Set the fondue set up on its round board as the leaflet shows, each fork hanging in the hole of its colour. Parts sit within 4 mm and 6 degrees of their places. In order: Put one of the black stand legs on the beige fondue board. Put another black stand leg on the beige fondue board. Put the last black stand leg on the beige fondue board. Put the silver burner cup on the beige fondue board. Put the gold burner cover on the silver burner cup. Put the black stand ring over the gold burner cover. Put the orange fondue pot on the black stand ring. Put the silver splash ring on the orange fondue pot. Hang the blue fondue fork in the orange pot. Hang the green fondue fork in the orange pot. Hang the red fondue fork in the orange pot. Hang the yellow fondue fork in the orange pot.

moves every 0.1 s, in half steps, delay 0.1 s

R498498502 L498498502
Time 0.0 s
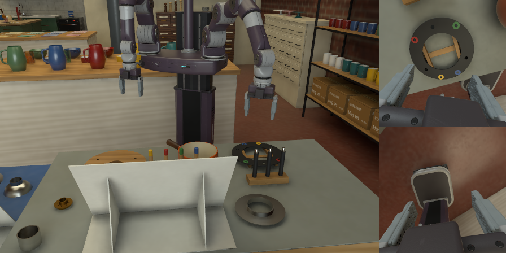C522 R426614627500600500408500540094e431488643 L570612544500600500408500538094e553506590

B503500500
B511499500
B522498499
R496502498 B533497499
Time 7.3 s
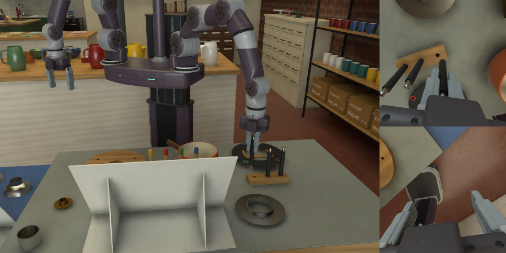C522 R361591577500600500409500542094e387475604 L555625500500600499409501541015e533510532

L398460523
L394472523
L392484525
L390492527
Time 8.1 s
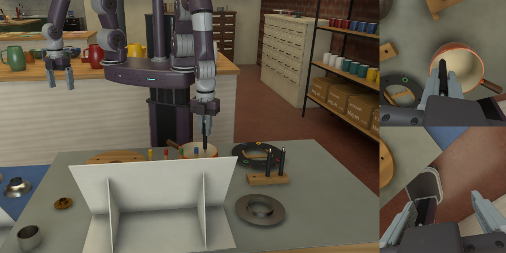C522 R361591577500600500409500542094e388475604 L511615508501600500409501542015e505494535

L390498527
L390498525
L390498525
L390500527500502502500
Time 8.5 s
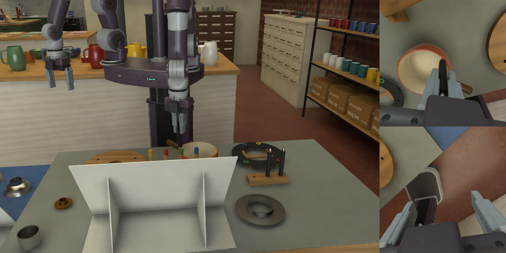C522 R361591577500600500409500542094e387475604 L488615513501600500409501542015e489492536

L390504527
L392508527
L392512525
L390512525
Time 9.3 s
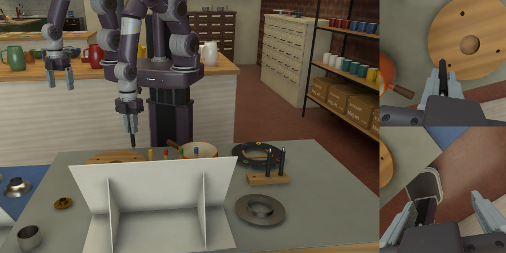C522 R360591577500600500409500542094e388475604 L444619522501600500410501543015e458498544

L392514525
L392516523
L392518523
L398520523
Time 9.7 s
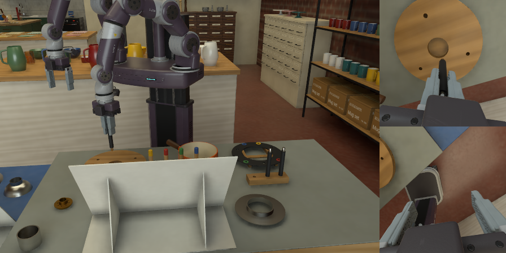C522 R360591577500600500409500542094e388475604 L419623528502600500410502543015e444505549

L430530517
L464538508
L488526504
L498508502
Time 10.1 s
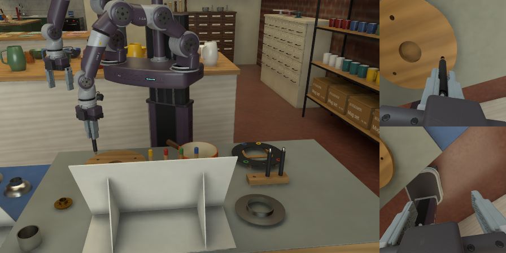C522 R360591577500600500409500542094e388475604 L403630531501600500410501543015e435515551

L502500502
hold
hold
hold
L504498498
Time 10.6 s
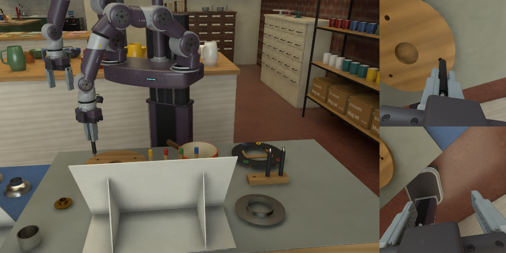C522 R360591577500600500409500542094e387475604 L402631531500600500410500543015e435516551

hold
L504498500
hold
hold
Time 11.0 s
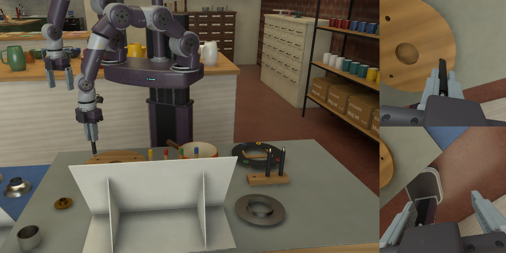C522 R360591577500600500409500542094e388475604 L403631531500600500410500543015e435516551

L510508508
L516516512
L512522510500502502500
L506524506
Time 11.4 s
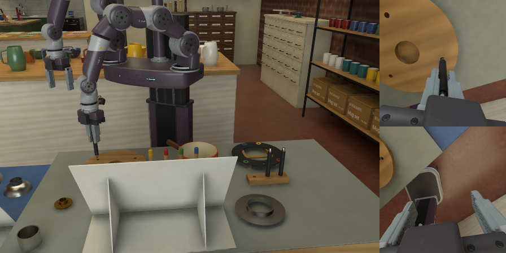C522 R360591577500600500409500542094e388475604 L404634532500600500410500544015e435517551

L502526502
L502524500
L502514500
hold
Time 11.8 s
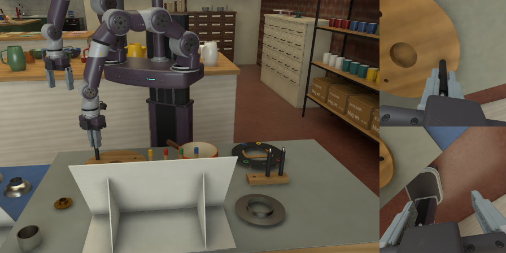C522 R360591577500600500409500542094e388475604 L404640532500600500410500544015e433521550

hold
L502500502500500500516
hold
L502500500
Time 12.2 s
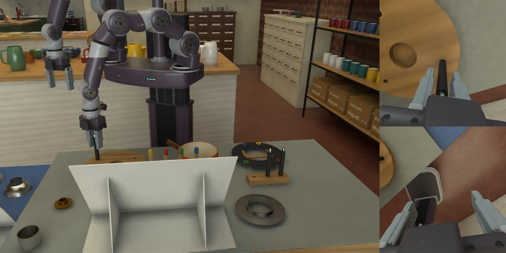C522 R360591577500600500409500542094e387475604 L404640532500600500410500544031e433521550

hold
hold
hold
L502470502
L502438502
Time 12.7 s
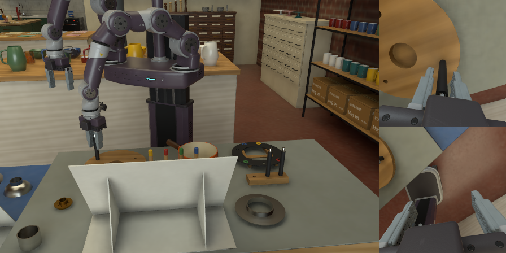C522 R360591577500600500409500542094e388475604 L405640532500600500410500544031e433522550

L504410500
L516402498500498500500
L550422491500496500500
L584452483500496498500
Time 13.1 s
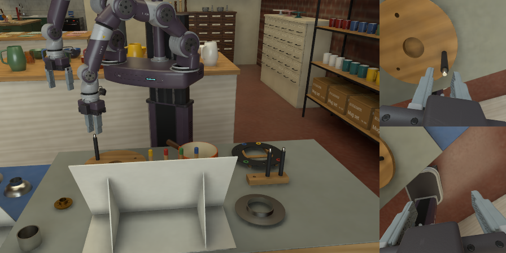C522 R360591577500600500409500542094e387475604 L407621532499600499410499543031e439508553

L604478479502496498500
L612490479502494498507
L616496479500494498500
L616498481500494498500
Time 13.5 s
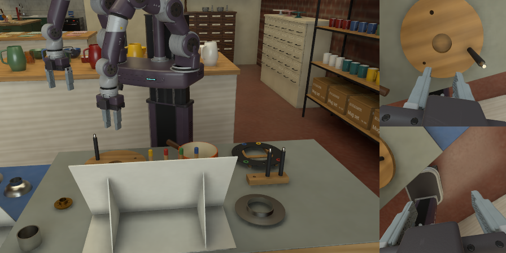C522 R360591577500600500409500542094e387475604 L425617528499600500409499541039e450499550

L614498481500494498500
L614498479500494498500
L616500479500494498500
L614498479500494498500
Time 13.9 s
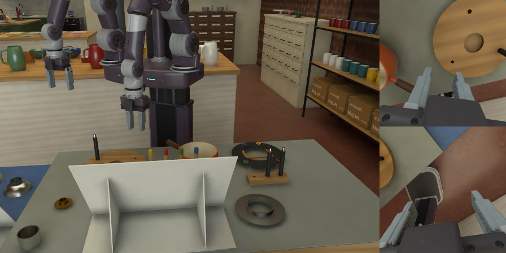C522 R360591577500600500409500542094e387475604 L452617523499600500407499536038e464495544

L614498479498494498500
L614498479498494498500
L614498479500494498500
L614498481500494498500
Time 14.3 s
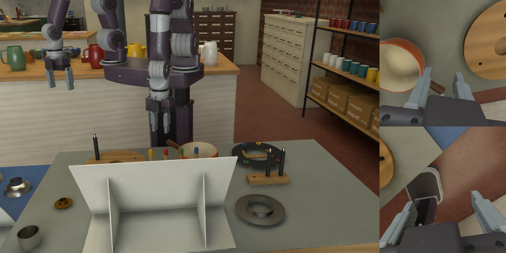C522 R361591577500600500409500542094e387475604 L475617518499600500405499532038e479493539

L614498479500494498500
L614498479500494498500
L614500481500494496500
L614498479498494496500
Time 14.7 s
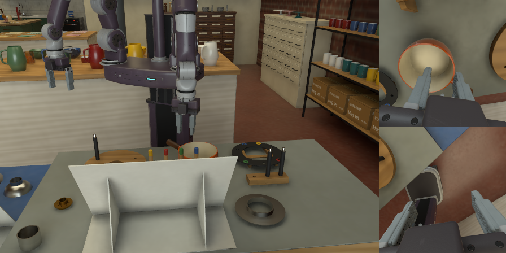C522 R361591577500600500409500542094e387475604 L499617513498600500404498528038e496493536

L614498479
L616498479500496498500
L614498479500494498500
L614498479500494496500
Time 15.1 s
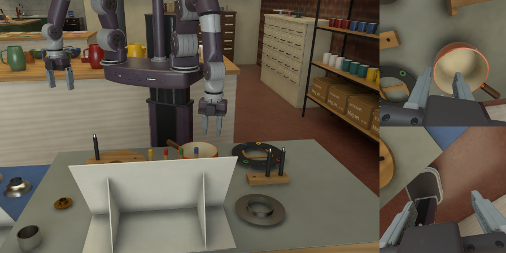C522 R361591577500600500409500542094e387475604 L523617509498600500403498524038e512496536

L614498479500494496500
L614498481500494498500
L614498479500494498500
L612498479500494496500
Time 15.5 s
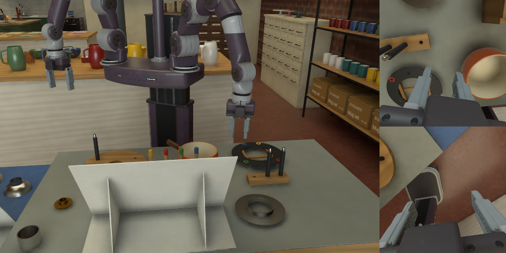C522 R361591577500600500409500542094e387475604 L547617504498600500402498520038e526500536

L612498479498494496500
L606502481498494498500
L576520487
L542534494500498498500
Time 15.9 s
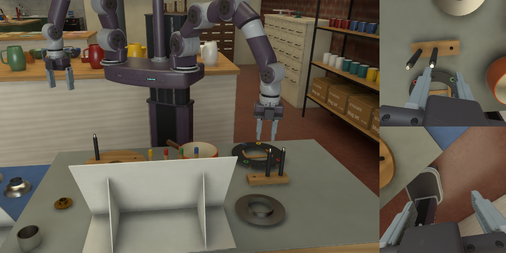C522 R361591577500600500409500542094e387475604 L569617500499600500401499516038e537508536

L516526498
hold
L500498502
hold
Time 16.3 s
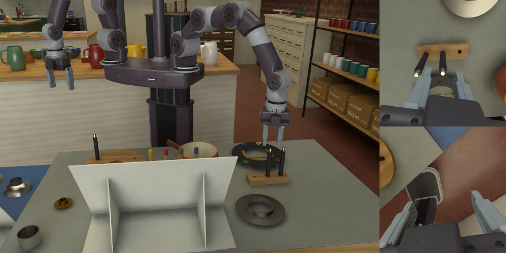C522 R361591577500600500409500542094e387475604 L572622499499600500401499515038e541514535

hold
hold
L498498502
hold
hold
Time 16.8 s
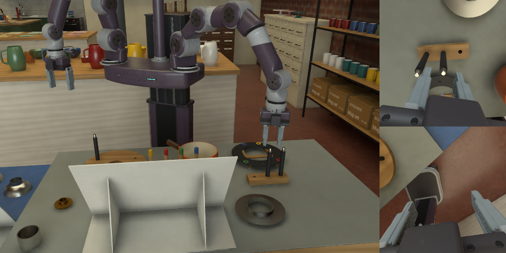C522 R361591577500600500409500542094e387475604 L573622499500600500401500515038e541514535

hold
L496520506
L496542506
L498556504
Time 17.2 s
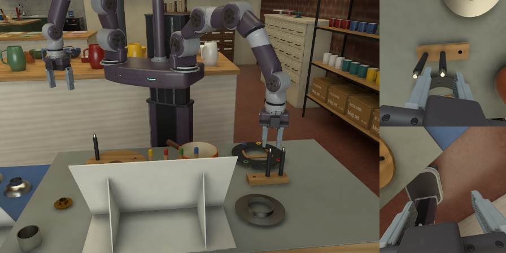C522 R361591577500600500409500542094e387475604 L572625500500600500401499515038e541515534

L500558502
L498556502
L498546502
L498524502
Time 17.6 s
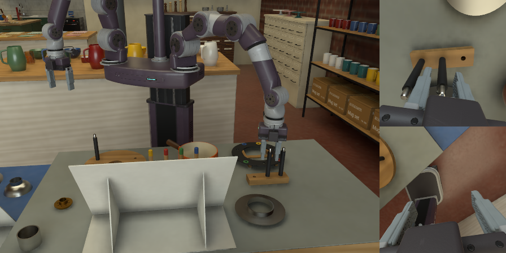C522 R361591577500600500409500542094e387475604 L572638500499600500401499515038e543525532

L498506502
hold
L500498502500500498462
hold
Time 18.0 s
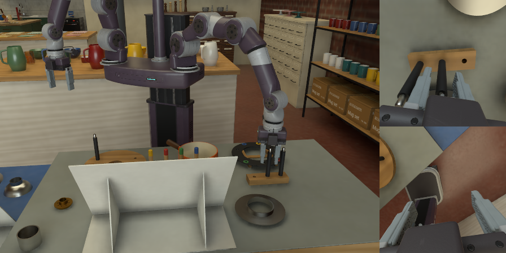C522 R361591577500600500409500542094e387475604 L572640500500600500401500515038e544528531

hold
hold
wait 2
L498470502
L492442502
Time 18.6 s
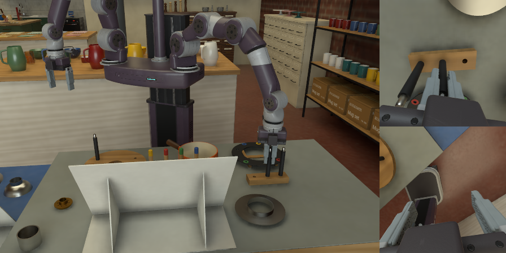C522 R361591577500600500409500542094e387475604 L572640500500600500401500515015e544528531

L470424502
L444424505
L420434503500500502500
L402450503
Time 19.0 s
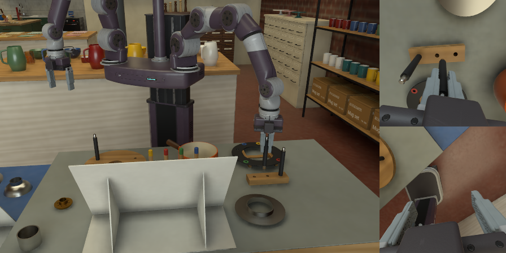C522 R361591577500600500409500542094e387475604 L566627500501600500401501515015e538514533

L396462503
L394468503
L392474503500502502500
Re500502500 L390482503e438468491
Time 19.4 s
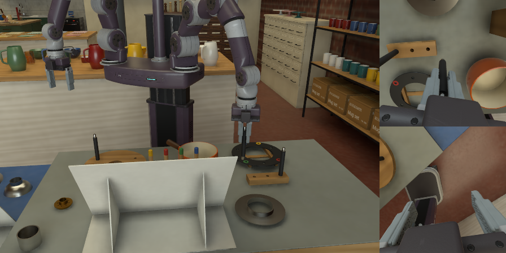C522 R361591577500600500409500542094e387475604 L545618499501600500401501515015e525503533

L390490503
L390496503
L388498503
L388496503
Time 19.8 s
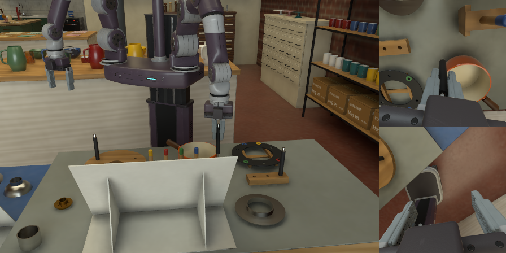C522 R361591577500600500409500542094e388475604 L522616499501600500401501516015e512498532

L390496503500502502500
L390498503
L390500503
L390498503
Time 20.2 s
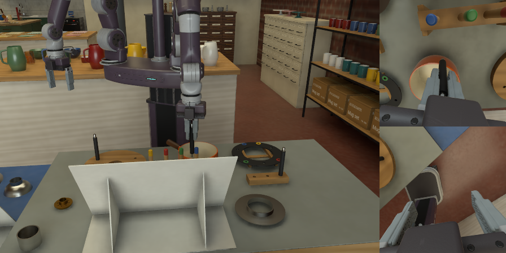C522 R361591577500600500409500542094e388475604 L499616499501600500401501517015e497496531

L390500503
L390504503500502502500
L390510503
L390514503
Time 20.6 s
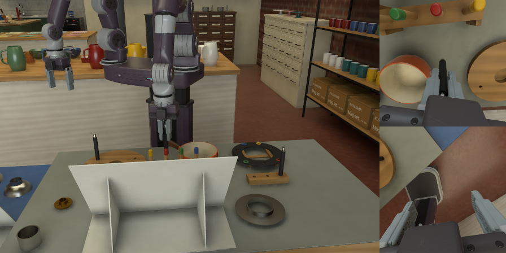C522 R361591577500600500409500542094e388475604 L476616499501600500402501518015e482497531

L390518503
L392520501
L392520501
L392520503
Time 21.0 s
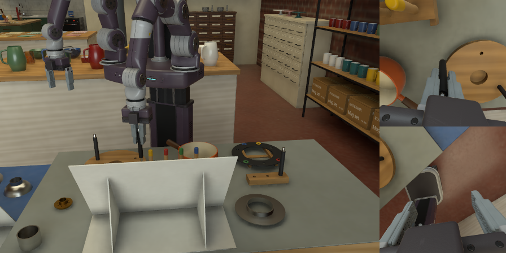C522 R361591577500600500409500542094e388475604 L452620499501600500402501518015e467503531

L394522501500502502500
L400526501
L430534501
L464540502
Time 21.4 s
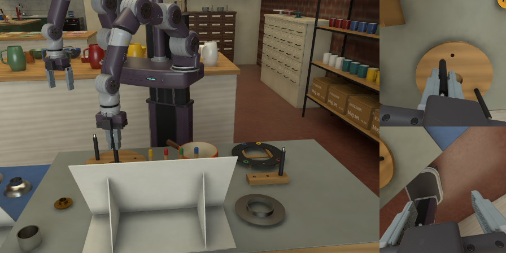C522 R360591577500600500409500542094e388475604 L430625499501600500402501519015e454512532

L488528502
hold
hold
hold
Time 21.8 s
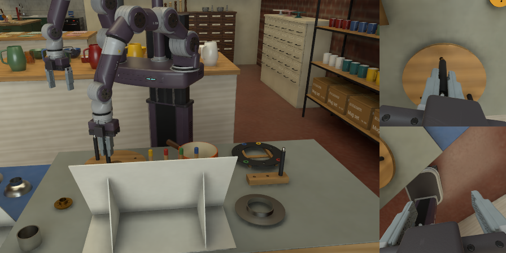C522 R360591577500600500409500542094e388475604 L425631499500600500402500519015e450518532

hold
hold
L504510506
L506520510
L506524508
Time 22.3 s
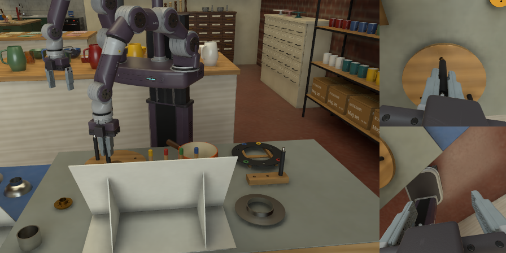C522 R360591577500600500409500542094e388475604 L425632500500600500402500519015e450518532

L504524504
L502526502
L502524500
hold
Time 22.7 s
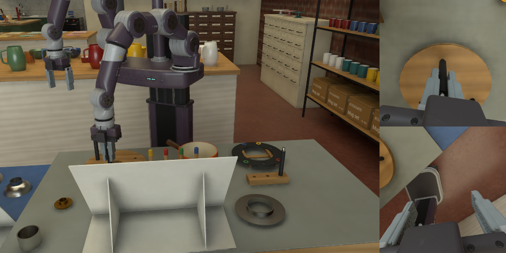C522 R360591577500600500409500542094e388475604 L426638501500600500402500519015e449522531

L502502502
hold
hold
L502500502500500500516
